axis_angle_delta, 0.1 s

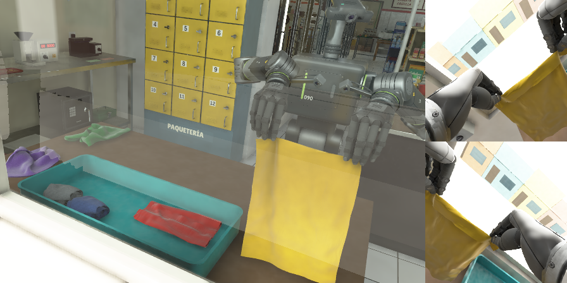R 746 15 1183, 42 8 -91, 89 17 43, 0, tips 13 41 124, 22 47 125, 2 47 125, -13 47 122, -27 49 109. L 746 196 1181, 42 -7 -91, -89 16 -42, 0, tips 13 -41 123, 21 -48 125, 2 -48 125, -12 -47 122, -28 -49 110. Base. Camera 1489 221 1463, -83 -40 -38, -46 88 9

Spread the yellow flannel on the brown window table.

right position: 0.0 0.0 0.0; thumb: 0.7 3.4 -1.8; index: -0.4 -2.0 -1.0; middle: 0.3 -1.0 -0.6; little: 0.0 0.0 0.0
left position: 0.0 0.0 0.0; thumb: 0.7 -3.3 -1.8; index: -0.3 1.9 -1.0; middle: 0.3 1.0 -0.5; ring: 0.0 0.0 0.0; little: 0.0 -0.1 0.0
base: 0.0 0.0 0.0
